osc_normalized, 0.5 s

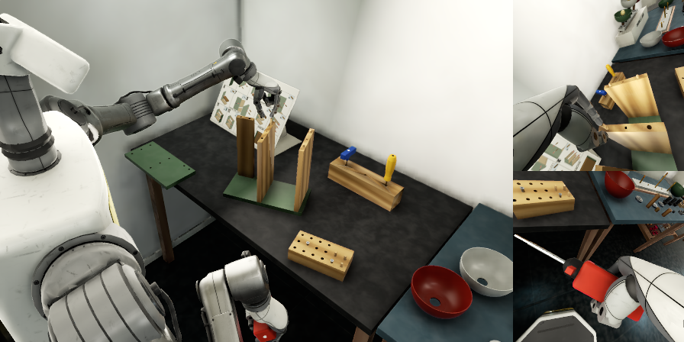R 372 -85 827, -30 25 -92, 76 -52 -39, 0, tips 17 40 129, 24 56 131, 6 49 130, -11 56 130. L 718 447 1070, 0 0 -100, -93 36 0, 5, tips 16 -35 134, 17 -66 136, 7 -47 80, -10 -43 71. Base. Camera 96 -550 1736, 40 68 -61, 87 -50 0

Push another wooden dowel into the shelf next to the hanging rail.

[0.000, 0.000, 0.000, 0.000, 0.000, 0.000, 1.00, 0.000, 0.000, 0.000, 0.000, 0.000, 0.000, 0.000, 0.000, 0.000, 0.000, 0.000, 0.000, -0.004, 0.003, -0.060, 0.000, 0.000, 0.000, 0.90, 0.000, 0.000, 0.000, 0.000, 0.000, 0.000, 0.000, 0.000, 0.000, 0.000, 0.000, 0.000, 0.000, 0.000, 0.000]
